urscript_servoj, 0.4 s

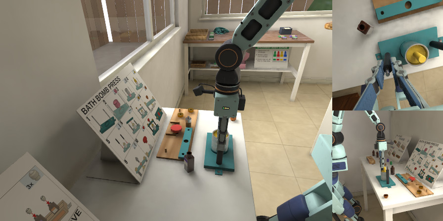R joints 30 14 13 133 -6 33 -12, 355 -107 106, 0 -1 -100, 0 -100 1, 18. Torso joints 362. Base. Camera 387 431 533, 22 -83 -50, -97 -23 -5
servoj([0.5178, 0.2465, 0.2206, 2.3147, -0.1060, 0.5828, -0.2180])
rq_move(223)
set_torso([0.362])
set_base([0.000, 0.000, 0.0000])

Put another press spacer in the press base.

servoj([0.5135, 0.2540, 0.2182, 2.3108, -0.1119, 0.5857, -0.2114])
rq_move(193)
